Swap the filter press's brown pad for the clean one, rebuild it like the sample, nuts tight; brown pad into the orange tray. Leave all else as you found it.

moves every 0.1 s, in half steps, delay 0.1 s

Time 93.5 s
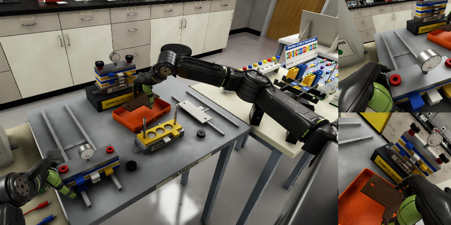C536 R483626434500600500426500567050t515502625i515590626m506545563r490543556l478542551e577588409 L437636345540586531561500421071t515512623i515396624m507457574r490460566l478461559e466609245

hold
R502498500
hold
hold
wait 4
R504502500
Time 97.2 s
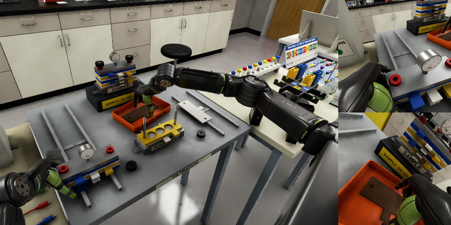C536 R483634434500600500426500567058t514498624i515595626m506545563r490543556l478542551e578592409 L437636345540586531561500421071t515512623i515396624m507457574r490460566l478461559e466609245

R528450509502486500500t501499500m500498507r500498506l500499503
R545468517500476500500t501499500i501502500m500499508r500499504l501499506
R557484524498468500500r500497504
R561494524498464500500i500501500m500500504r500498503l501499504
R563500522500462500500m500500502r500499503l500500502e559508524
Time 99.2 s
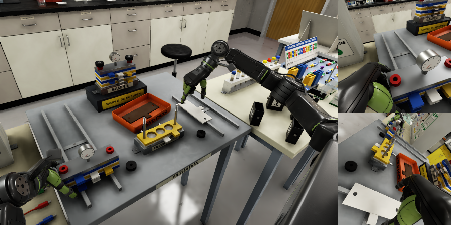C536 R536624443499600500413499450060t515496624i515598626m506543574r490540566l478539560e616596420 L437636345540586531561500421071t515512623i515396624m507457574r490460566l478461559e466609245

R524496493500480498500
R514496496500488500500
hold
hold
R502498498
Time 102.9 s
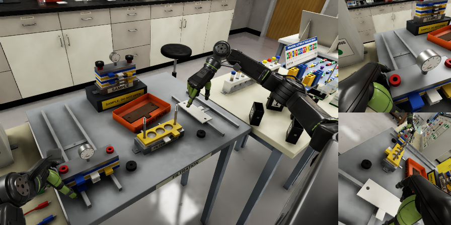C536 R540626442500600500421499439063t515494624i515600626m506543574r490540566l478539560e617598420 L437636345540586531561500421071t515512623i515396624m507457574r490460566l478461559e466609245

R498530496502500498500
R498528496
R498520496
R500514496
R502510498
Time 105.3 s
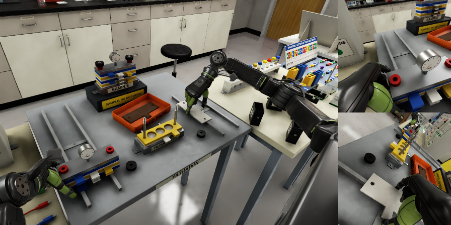C536 R539635441500600500421500438051t515502624i515592625m506543574r490540566l478539560e618602420 L437636345540586531561500421071t515512623i515396624m507457574r490460566l478461559e466609245

R502494498t500513501i501490502m500500497r500500497l501500497
R502488498t500514500i501486501
R502468500m500500497r500500497
R502450500t501513500m500500497r500500497l501500498
R500434498m500500497l501500498
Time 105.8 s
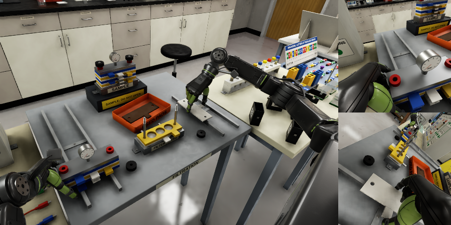C536 R539631441500600500421500438048t515504625i515592626m506543571r490540563l479539557e617601420 L437636345540586531561500421071t515512623i515396624m507457574r490460566l478461559e466609245

R500428496m500500497r500500497l500500498
R498432494500504500500m500500497r500500497l500500498e490464500 Le500502502
R496440492498510500500
R491452484500518500500m500500497r500501498l500501498
R485464476500524500500
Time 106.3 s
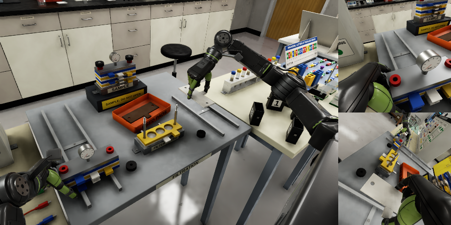C536 R538614439500600500418500443048t515504625i515592626m506544566r491540559l479539554e615593420 L437636345540586531561500421071t515512623i515396624m507457574r490460566l478461559e466609245

R481474471500532500500
R479480467500536502500m500501498r499501499l500501498
R479484467500536502500
R479484467500536502500
R479482467500536500500r500501499
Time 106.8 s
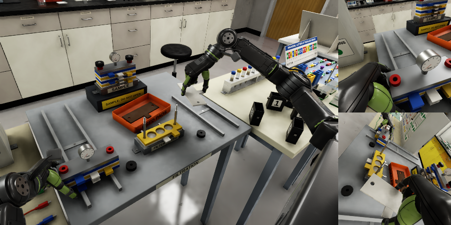C536 R532608431500600500404500471049t515504625i515592626m506545563r490541557l478541551e619591420 L437636345540586531561500421071t515512623i515396624m507457574r490460566l478461559e466609245

R479482465500536500500
R477484465500536502500e502480498
R479484467500536502500e498478498
R481486467500538500500
R479488465498538500500
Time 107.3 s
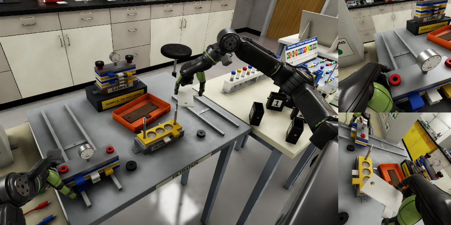C536 R526604421499600501400499509049t515504625i515592626m506545563r490542556l478541551e619586420 L437636345540586531561500421071t515512623i515396624m507457574r490460566l478461559e466609245

R477492467498536500500
R477494467500536500500
R479496465500536500500
R479496465500536500500
R479494467500538500500
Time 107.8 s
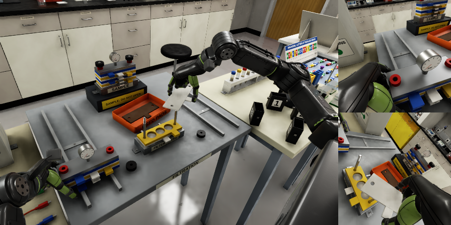C536 R520603413500600500408500539049t515504625i515592626m506545563r490542556l478541551e613582419 L437636345540586531561500421071t515512623i515396624m507457574r490460566l478461559e466609245

R479496467500538500500
R479496465500536502500
R481498465500536500500
R481498469500534500500
R481496471500532500500
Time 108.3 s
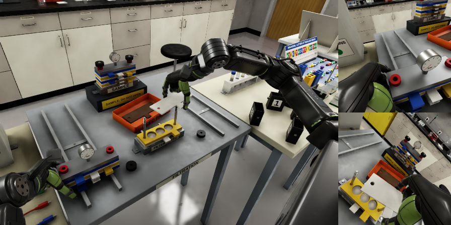C536 R513602404500600501427500568049t515504625i515592626m506545563r490542556l478541551e601577416 L437636345540586531561500421071t515512623i515396624m507457574r490460566l478461559e466609245

R487498478500524500500e465480485
R494498486500514500500
R500498494500508500500
hold
hold
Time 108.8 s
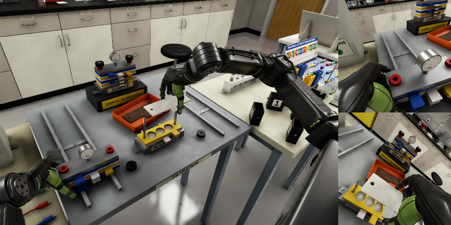C536 R510602400500600501439500579049t515504625i515592626m506545563r490542556l478541551e592573413 L437636345540586531561500421071t515512623i515396624m507457574r490460566l478461559e466609245

hold
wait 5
R500498498
R496500494
R490504486
R485506482498500502500
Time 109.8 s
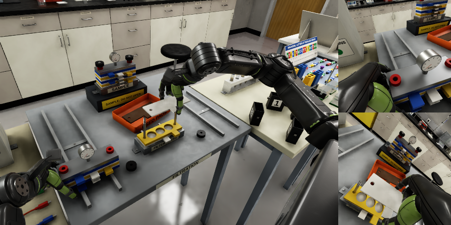C536 R509603399500600501439500579049t515504625i515592626m506545563r490542556l478541551e592573413 L437636345540586531561500421071t515512623i515396624m507457574r490460566l478461559e466609245

R485506482
R487506484
R492504488
R496504494
R498506498
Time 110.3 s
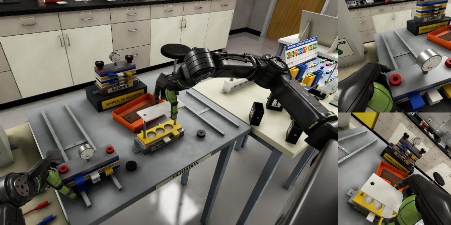C536 R505605395500600500439500579049t515504625i515592626m506545563r490542556l478541551e587574411 L437636345540586531561500421071t515512623i515396624m507457574r490460566l478461559e466609245

R500506498
R502504500
R504502500
R506502498
R506502498
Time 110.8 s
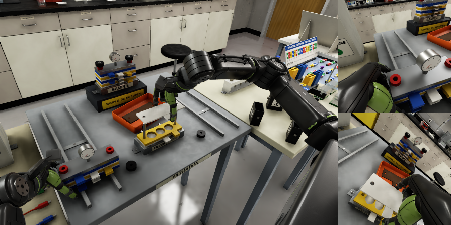C536 R505606394499600500439500579049t515504625i515592626m506545563r490542556l478541551e586575411 L437636345540586531561500421071t515512623i515396624m507457574r490460566l478461559e466609245

R504502502
hold
R502500502
R500500502
R498502500
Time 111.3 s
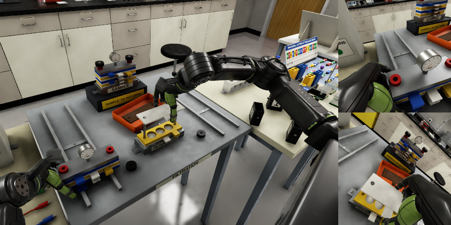C536 R505607395500600500439500579049t515504625i515592626m506545563r490542556l478541551e587575411 L437636345540586531561500421071t515512623i515396624m507457574r490460566l478461559e466609245

R500502496
R504500498
R506500500
R504500500
hold
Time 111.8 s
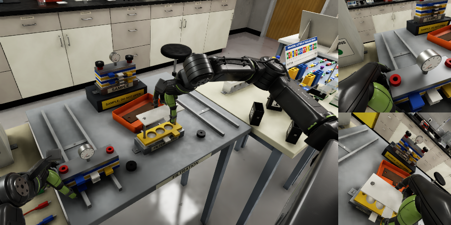C536 R505608394500600500439500579049t515504625i515592626m506545563r490542556l478541551e586576411 L437636345540586531561500421071t515512623i515396624m507457574r490460566l478461559e466609245

hold
hold
hold
hold
R504498502
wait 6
R504500500
R504504500
R502514500
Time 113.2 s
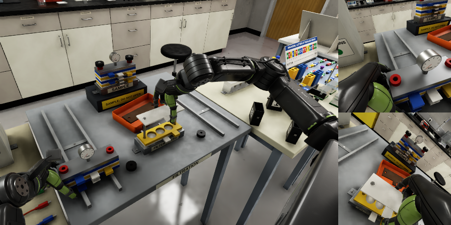C536 R505609395500600500439500579049t515504625i515592626m506545563r490542556l478541551e587576412 L437636345540586531561500421071t515512623i515396624m507457574r490460566l478461559e466609245

R502522500
R502534500
R502542500
R504544500
R504544500e502518504
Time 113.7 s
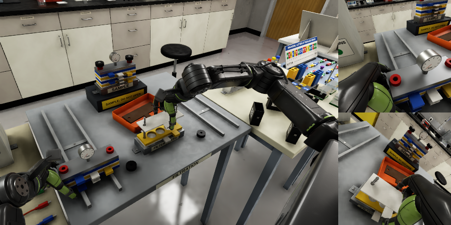C536 R505616395500600500439500579049t515504625i515592626m506545563r490542556l478541551e587580413 L437636345540586531561500421071t515512623i515396624m507457574r490460566l478461559e466609245

R502538500
R502530500
R504522500
R504514500
R502508500
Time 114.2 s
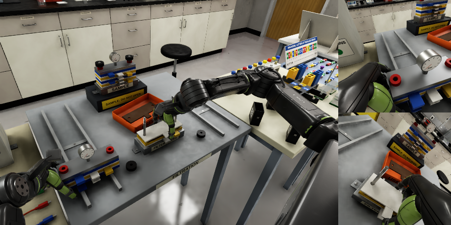C536 R505626395500600500439500579049t515504625i515592626m506545563r490542556l478541551e587585413 L437636345540586531561500421071t515512623i515396624m507457574r490460566l478461559e466609245

R502504500
hold
hold
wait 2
Rt502512500r500501499l500501500
Rt501506500i500494501r500501500 L502498498
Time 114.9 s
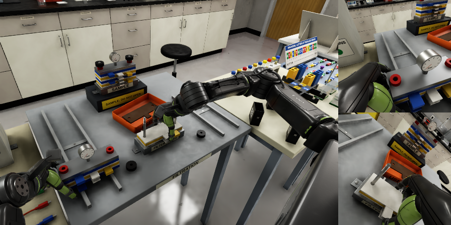C536 R505628395499600500439500579049t515505625i515592626m506545563r490542556l478541551e587586414 L437636345540586531561500421071t515512623i515396624m507457574r490460566l478461559e466609245

Rt499500500i500501500r500499500l500499500
R502494500t499498500i500502500r500499500l500499500 L500498498
R502486500t499495500i500504500
R502464500t500486499i500510498m500499503r500499502l500500501
R502444500t500486499i500510498m500499507r500499506l501499503
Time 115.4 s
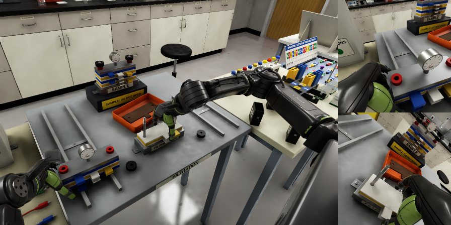C536 R505625395500600500439500579058t515498625i515599626m506544563r490541556l478541551e587584413 L436636345540586531561500421071t515512623i515396624m507457574r490460566l478461559e466609245

R502426500i500506499m500499508l501498507
R500414500t500497499m500500506e498454490
R492420492496500504500m500500505r500500502l500500503e492458486
R479434481492500510500r500500502l500500502e486474486
R461456467487500516500r500500502e478492487
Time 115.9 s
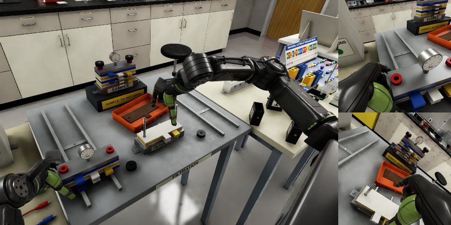C536 R503606393497600498439500579070t515489623i515604624m506543573r490540562l478539557e586576411 L436636345540586531561500421071t515512623i515396624m507457574r490460566l478461559e466609245

R445474458483500523500i500501500r500500502e469504485
R434488450479500527500r500500502l501500501e465516485
R428494444477500531500r500500502e463524485
R428498444477500531500e463528485 L504496500
R432506446479500529500
